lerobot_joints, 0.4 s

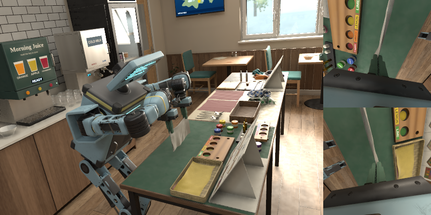R joints 127 12 -83 112 93 -97 10, 397 12 180, 13 -1 -99, 99 1 13, 2. L joints 129 56 -84 133 96 -95 -13, 398 218 181, 13 0 -99, -99 1 -13, 2. Torso joints 374. Base. Camera 996 -1120 769, -46 82 -33, 88 45 -12
{"right_j1.pos": 127.4, "right_j2.pos": 12.0, "right_j3.pos": -83.1, "right_j4.pos": 112.1, "right_j5.pos": 92.9, "right_j6.pos": -96.7, "right_j7.pos": 9.8, "right_grip.pos": 2, "left_j1.pos": 129.0, "left_j2.pos": 55.6, "left_j3.pos": -83.6, "left_j4.pos": 132.5, "left_j5.pos": 96.4, "left_j6.pos": -95.3, "left_j7.pos": -13.4, "left_grip.pos": 2, "t1.pos": 374.1, "forward.pos": 0.0, "left.pos": 0.0, "turn_left.pos": 0.0}

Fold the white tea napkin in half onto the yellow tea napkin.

{"right_j1.pos": 127.4, "right_j2.pos": 12.0, "right_j3.pos": -83.1, "right_j4.pos": 112.1, "right_j5.pos": 92.9, "right_j6.pos": -96.7, "right_j7.pos": 9.9, "right_grip.pos": 0, "left_j1.pos": 129.0, "left_j2.pos": 55.6, "left_j3.pos": -83.6, "left_j4.pos": 132.5, "left_j5.pos": 96.3, "left_j6.pos": -95.3, "left_j7.pos": -13.4, "left_grip.pos": 0, "t1.pos": 374.1, "forward.pos": -0.1, "left.pos": 0.0, "turn_left.pos": 0.0}
